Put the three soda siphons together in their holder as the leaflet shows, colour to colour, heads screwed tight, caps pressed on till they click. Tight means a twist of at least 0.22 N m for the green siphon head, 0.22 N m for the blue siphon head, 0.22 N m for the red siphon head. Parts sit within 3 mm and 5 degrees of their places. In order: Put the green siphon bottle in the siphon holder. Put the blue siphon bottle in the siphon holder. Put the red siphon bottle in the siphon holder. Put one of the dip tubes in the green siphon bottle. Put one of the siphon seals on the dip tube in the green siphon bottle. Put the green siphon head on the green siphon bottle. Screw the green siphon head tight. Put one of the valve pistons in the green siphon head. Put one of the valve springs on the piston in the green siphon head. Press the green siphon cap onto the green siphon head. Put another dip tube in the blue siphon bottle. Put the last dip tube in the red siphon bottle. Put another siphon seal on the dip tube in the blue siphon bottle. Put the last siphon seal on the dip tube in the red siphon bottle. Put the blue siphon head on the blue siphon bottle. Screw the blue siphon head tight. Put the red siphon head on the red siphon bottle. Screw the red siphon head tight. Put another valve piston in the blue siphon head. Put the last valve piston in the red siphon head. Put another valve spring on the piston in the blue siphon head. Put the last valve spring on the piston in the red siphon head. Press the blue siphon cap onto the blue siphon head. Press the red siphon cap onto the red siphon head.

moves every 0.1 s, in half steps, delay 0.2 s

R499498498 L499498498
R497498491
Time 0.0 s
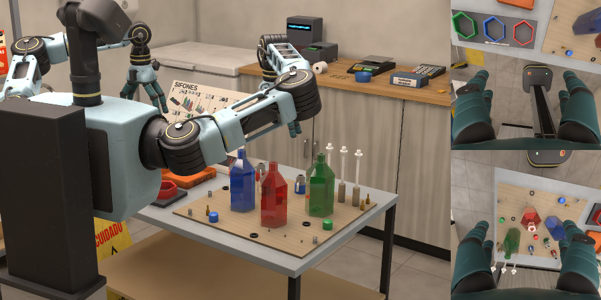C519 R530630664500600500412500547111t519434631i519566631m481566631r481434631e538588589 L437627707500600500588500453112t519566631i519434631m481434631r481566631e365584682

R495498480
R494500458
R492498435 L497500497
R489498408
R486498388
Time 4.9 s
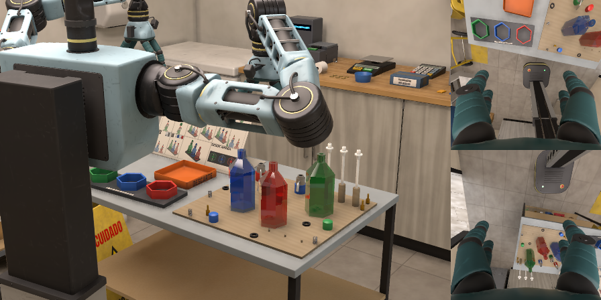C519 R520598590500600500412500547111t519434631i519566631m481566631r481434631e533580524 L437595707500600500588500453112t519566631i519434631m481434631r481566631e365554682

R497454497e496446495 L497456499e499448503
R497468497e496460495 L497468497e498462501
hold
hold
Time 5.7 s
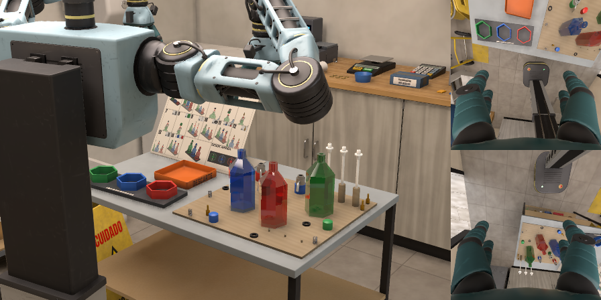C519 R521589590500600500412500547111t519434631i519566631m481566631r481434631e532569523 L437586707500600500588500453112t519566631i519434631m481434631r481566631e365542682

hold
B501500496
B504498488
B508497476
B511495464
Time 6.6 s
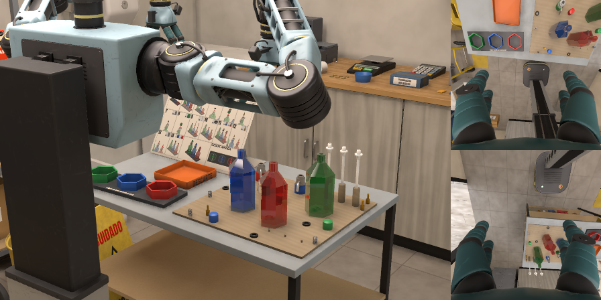C519 R527589579500600500419500559111t519434631i519566631m481566631r481434631e530569512 L460586707500600500581500441112t519566631i519434631m481434631r481566631e386542693

B524488423
B525488419
B526488417
B525487417
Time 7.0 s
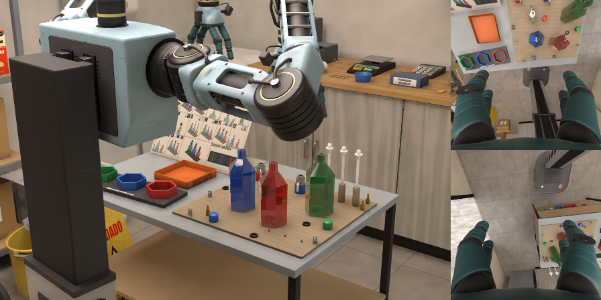C519 R534589562500600500434500575111t519434631i519566631m481566631r481434631e522569495 L496586701500600500567500425112t519566631i519434631m481434631r481566631e421542703

B525487418
B524488422
B523489427
B521490434
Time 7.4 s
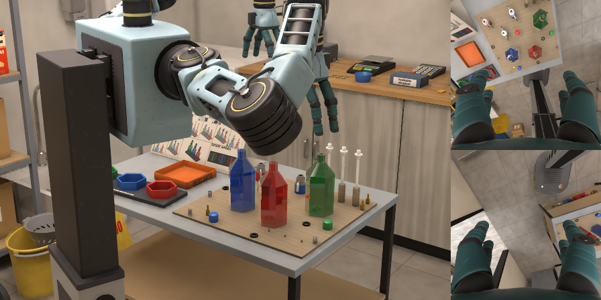C519 R537589541500600500453500588111t519434631i519566631m481566631r481434631e510569479 L533586685500600500547500412112t519566631i519434631m481434631r481566631e460542705

B519491441
B515493451
B512494461
B509496473
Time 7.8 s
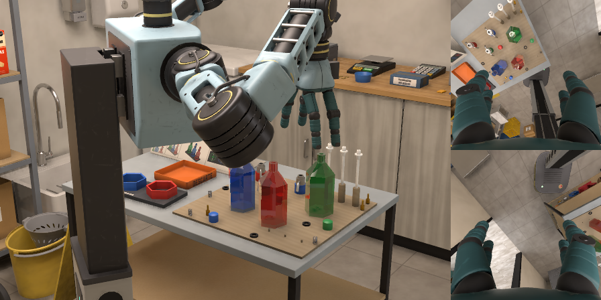C519 R537589526500600500469500595111t519434631i519566631m481566631r481434631e499569469 L557586668500600500532500405112t519566631i519434631m481434631r481566631e488542700

B505498484
hold
hold
R495498504
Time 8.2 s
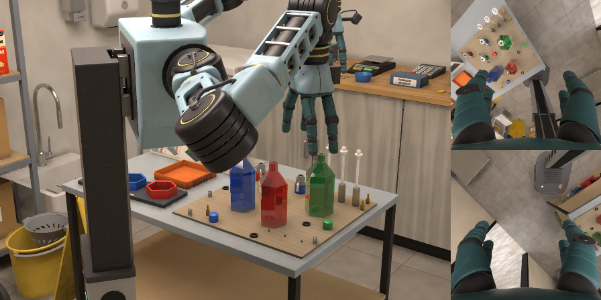C519 R536589521500600500474500597111t519434631i519566631m481566631r481434631e495569466 L564586662500600500526500404112t519566631i519434631m481434631r481566631e497542698

hold
hold
hold
hold
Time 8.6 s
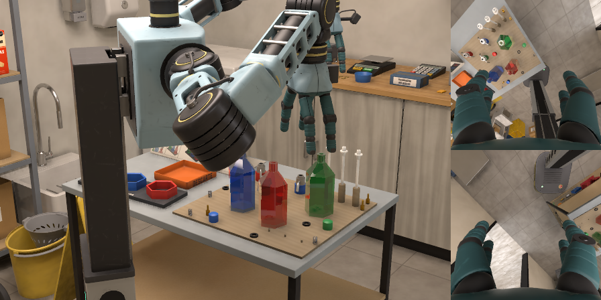C519 R535589521500600500474500596111t519434631i519566631m481566631r481434631e495569467 L564586662500600500526500404112t519566631i519434631m481434631r481566631e497542698

hold
L494498502
hold
hold
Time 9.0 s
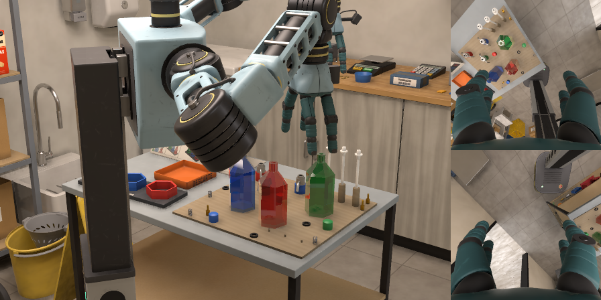C519 R536589521500600500474500596111t519434631i519566631m481566631r481434631e495569467 L564586662500600500526500404112t519566631i519434631m481434631r481566631e497542698

hold
L497500499
L499502492495500498500
L504504480486500496500
L508506461472498493500e503526509
L514506442458496489500e503540516
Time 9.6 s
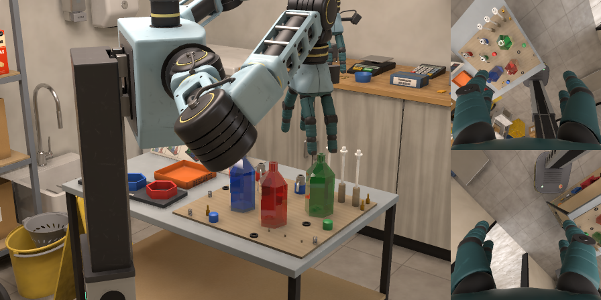C519 R536589521500600500474500596111t519434631i519566631m481566631r481434631e495569467 L564586661500600499526499404112t519566631i519434631m481434631r481566631e497543698

L519500426444492486500e503554520
L523488416431488484500e498564524
L526472410418482484500e491580529
L527450414406474484500e483590531
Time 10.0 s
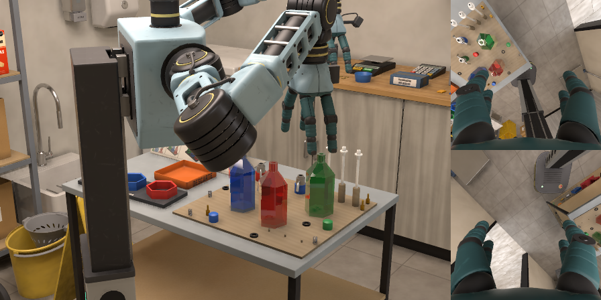C519 R536589521500600500474500596111t519434631i519566631m481566631r481434631e495569467 L567587651506597475528475407112t519566631i519434631m481434631r481566631e497550701

L531428424392464487500e477598531
Re502500499 L531406438380458495500e469602528
L528392454367452506500e467608522
L527384469356448525500e461614516
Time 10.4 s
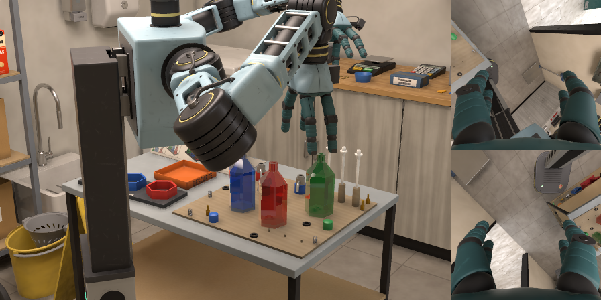C519 R536589521500600500474500596111t519434631i519566631m481566631r481434631e495569467 L572578635520570432537430438112t519566631i519434631m481434631r481566631e495565705

L528388490343448547500
L535406522331448569500
L545442561322450590500
L555498604320450610500
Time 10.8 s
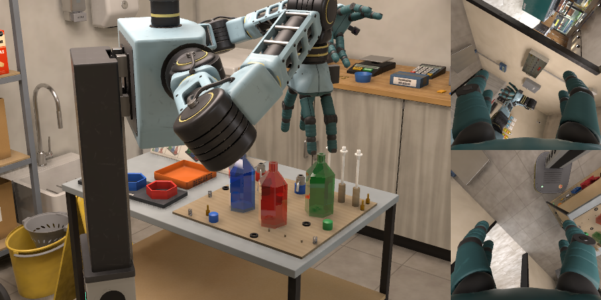C519 R536589521500600500474500596111t519434631i519566631m481566631r481434631e495569467 L577558629538507408557420518112t519566631i519434631m481434631r481566631e489582707

L559568634323450623500
L549642646329452636500
L520708637338452642500e407600469
L481756615346452647500e399586465
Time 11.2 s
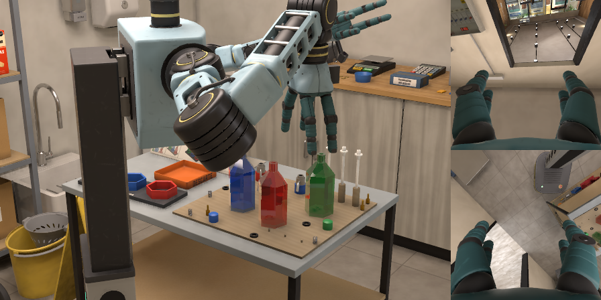C519 R536589521500600500474500596111t519434631i519566631m481566631r481434631e495569467 L588557646574464443565516574112t519566631i519434631m481434631r481566631e477601705

L437780594350452648500e394572465
L399774586352450645500e395552467
L377734592351444632500e403534472
L375670603357438611500e419520480
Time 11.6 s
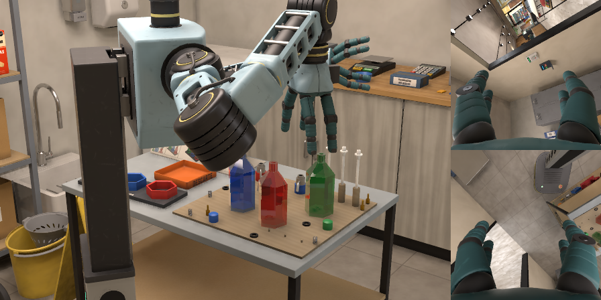C519 R536589521500600500474500596111t519434631i519566631m481566631r481434631e495569467 L586599666598510482495596527112t519566631i519434631m481434631r481566631e460613701

L385606608370436588500e436508486
L402556606385438566500
L417522597401442550500
L429502582415448536500
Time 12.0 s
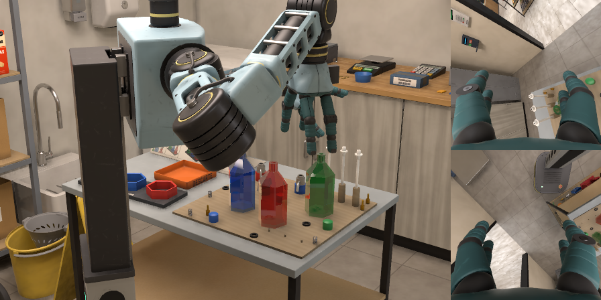C519 R535589521500600500474500596111t519434631i519566631m481566631r481434631e495569467 L566628684581557484445563445112t519566631i519434631m481434631r481566631e447615698

L438492564430458529500
L449488549444466522500e477494500
L461488535458476515500e482492502
L474490522474484509500
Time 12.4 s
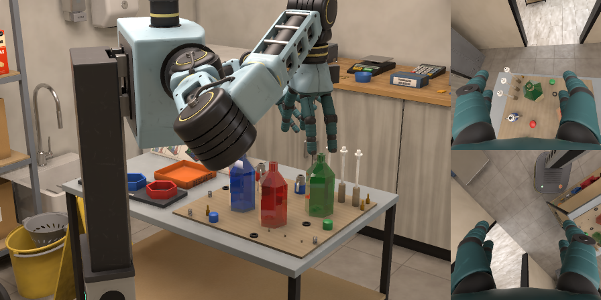C519 R536589521500600500474500596111t519434631i519566631m481566631r481434631e495569467 L555629697573564476457516411112t519566631i519434631m481434631r481566631e442615697

hold
hold
hold
L498498501
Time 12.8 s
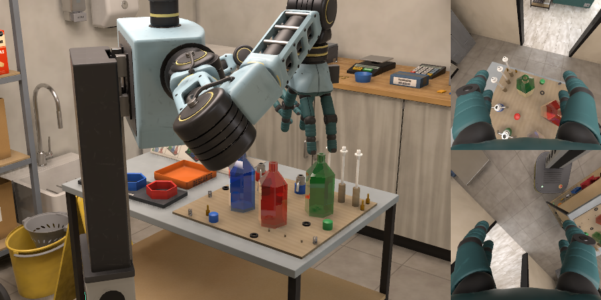C519 R536589521500600500474500596111t519434631i519566631m481566631r481434631e495569467 L551627701572564473464500407112t519566631i519434631m481434631r481566631e440614698

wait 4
L496498499
hold
hold
L497498499
hold
hold
L497510499t500495500i500505500m500505500r500495500
L496526499
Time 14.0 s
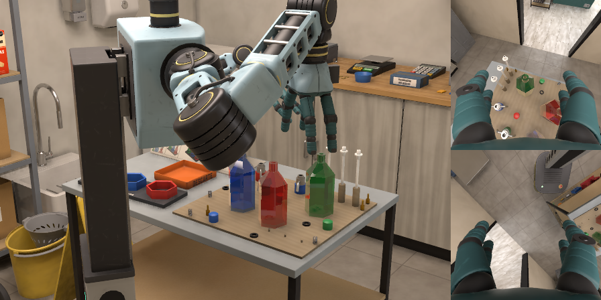C519 R536589521500600500474500596111t519434631i519566631m481566631r481434631e495569467 L551627701571564473464500407112t519566631i519434631m481434631r481566631e440614698

L496552499t500495500i500505500m500505500r500495500
L496576499t500496500i500505500m500505500r500496500
L496600499t500499500i500501500m500501500r500499500
L494616500t500490502i500515503m500515503r500485503
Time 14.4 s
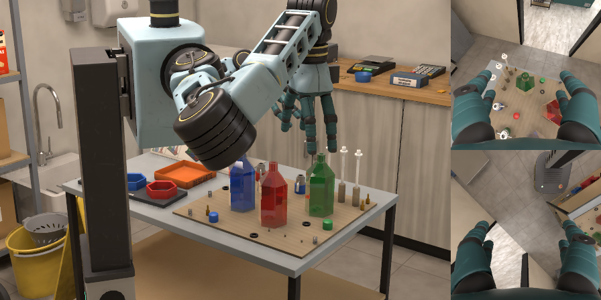C519 R536589521500600500474500596111t519434631i519566631m481566631r481434631e495569467 L551632701572564473464500407105t519560631i519439631m481439631r481561631e440615696

L494616500t500498500i500502500m500502500r500498500
L494606500t500489501i500518502m500518502r500483502
L494580500t500503499i500496499m500496499r500504499
L495554498i500495498m500495498r500505498
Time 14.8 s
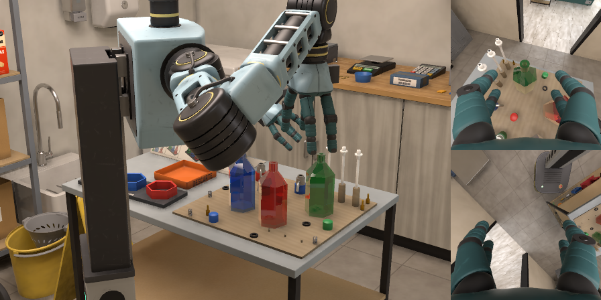C519 R536589521500600500474500596111t519434631i519566631m481566631r481434631e495569467 L550653701572564473464500407089t519554632i519448633m481448633r481552633e439620690

L497530499500500500500
L497514499
hold
Li500499500m500499500
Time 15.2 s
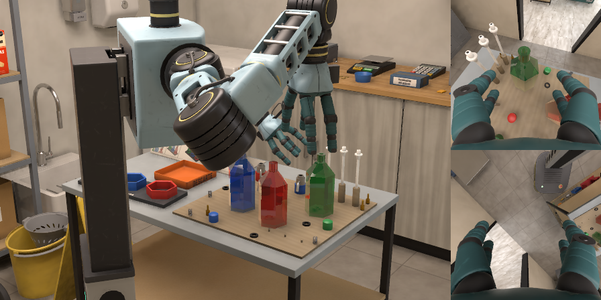C519 R536589521500600500474500596111t519434631i519566631m481566631r481434631e495569467 L550660701572564472464500407097t519557632i519444631m481444631r481556631e439622688

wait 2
L502504499
L508512497
L519524493500498500500
L528536490
L538546489
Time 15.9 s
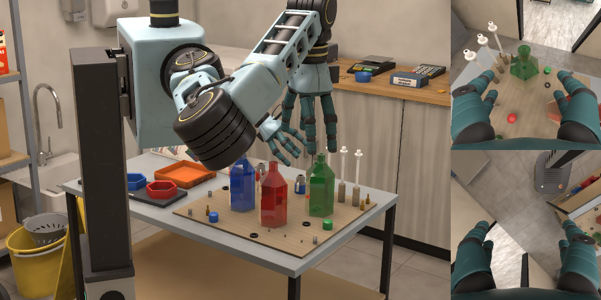C519 R535589521500600500474500596111t519434631i519566631m481566631r481434631e495569467 L551662701571564473464500407098t519557631i519443631m481443631r481557631e441622688

L542552487500498500500
L544554487
L542550485500496500500
L538544487
